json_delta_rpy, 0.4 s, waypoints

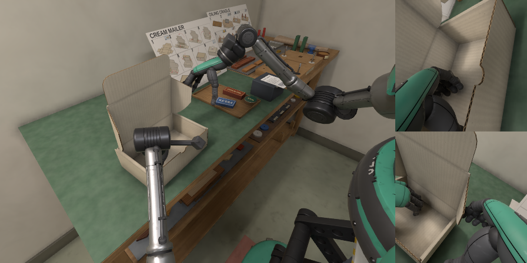R 539 -142 152, -8 34 -94, 97 24 0, 79, tips 15 0 124, 20 95 125, 4 94 125, -12 93 122, -28 94 108. L 548 52 17, 12 10 -99, -69 72 -2, 70, tips 13 -2 124, 20 -87 125, 4 -88 125, -12 -89 121, -28 -91 108. Base. Camera 213 290 477, 47 -60 -65, -79 -61 -1

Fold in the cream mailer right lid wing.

{"right": {"position": {"x": 9.4, "y": 49.5, "z": 3.7}, "rotation": {"roll": -0.1, "pitch": 0.3, "yaw": 0.6}, "grip": 0.81, "thumb": {"thumb_x": 0.2, "thumb_y": -0.1, "thumb_z": 0.0}, "index": {"index_x": 2.2, "index_y": -3.3, "index_z": 1.1}, "middle": {"middle_x": 0.0, "middle_y": 0.2, "middle_z": 0.0}, "ring": {"ring_x": 0.0, "ring_y": 0.2, "ring_z": 0.0}, "little": {"little_x": 0.1, "little_y": 1.5, "little_z": -0.4}}, "left": {"position": {"x": -0.4, "y": 4.4, "z": -20.7}, "rotation": {"roll": 0.3, "pitch": 0.8, "yaw": 0.0}, "grip": 0.69, "thumb": {"thumb_x": 2.1, "thumb_y": -4.4, "thumb_z": 0.0}, "index": {"index_x": 1.1, "index_y": -0.3, "index_z": 1.0}, "middle": {"middle_x": 0.0, "middle_y": -0.2, "middle_z": 0.0}, "ring": {"ring_x": -0.1, "ring_y": -0.1, "ring_z": 0.0}, "little": {"little_x": 0.0, "little_y": -0.5, "little_z": 0.0}}, "base": {"forward": -0.1, "left": 0.0, "turn_left": 0.0}}
